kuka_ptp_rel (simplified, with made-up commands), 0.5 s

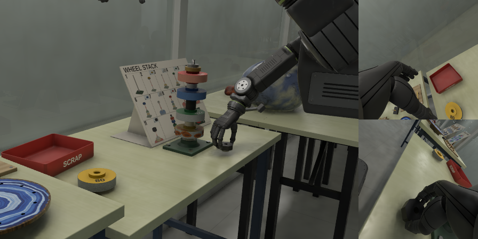R joints 33 88 -78 102 132 -27 -85, 344 -388 773, 0 1 -100, 54 84 0, 41, tips 13 12 104, 18 65 105, 3 65 106, -10 57 102, -23 59 92. L joints 136 3 -117 73 -72 68 -115, 567 -52 1225, 0 0 -100, -100 0 0, 81, tips 13 10 103, 18 -89 104, 3 -90 105, -11 -90 102, -24 -88 86. Torso joints 725. Base. Camera 112 876 1207, 29 -92 -27, -95 -31 5

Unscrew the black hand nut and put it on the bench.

R: PTP_REL {A1 -0.38, A2 -0.76, A3 0.03, A4 -0.97, A5 0.59, A6 0.06, A7 -0.89}
R: GRIP(25.6)
R: SET_index({index_x -0.6, index_y 1.0, index_z 0.1})
L: PTP_REL {A1 -0.09, A2 -0.11, A3 0.00, A4 -0.21, A5 0.02, A6 0.03, A7 -0.09}
